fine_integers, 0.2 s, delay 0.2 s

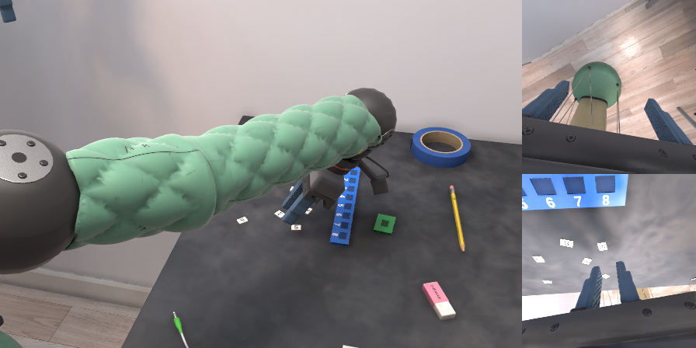R 698 -553 805, -36 35 -86, -63 -78 -5, 22. L 443 -34 1063, 0 0 -100, 0 -100 0, 110. Camera 254 -1096 1390, 47 66 -59, 81 -59 -2
69753,-55342,80460,-26848,9255,6952,2230,44342,-3405,106327,-31388,-26,72,11000

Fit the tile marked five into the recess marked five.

70363,-55454,79905,-26726,9472,6937,2230,44290,-3416,106380,-31394,-19,64,11000
